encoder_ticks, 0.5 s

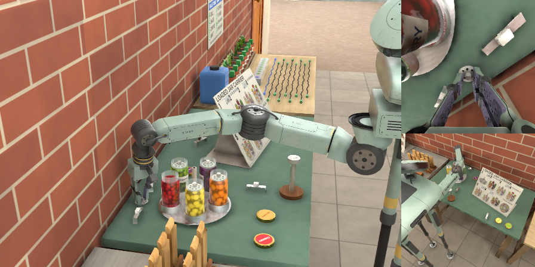R joints 12 100 -97 50 -90 90 -97, 923 119 27, 15 -15 -98, 71 70 0, 20. Torso joints 617. Base. Camera 423 1407 848, 21 -89 -40, -98 -22 -1
2181,3183,947,2615,1022,3068,945,20,617,0,0,2048

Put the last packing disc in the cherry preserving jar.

2180,3183,947,2615,1022,3068,945,0,617,0,0,2048
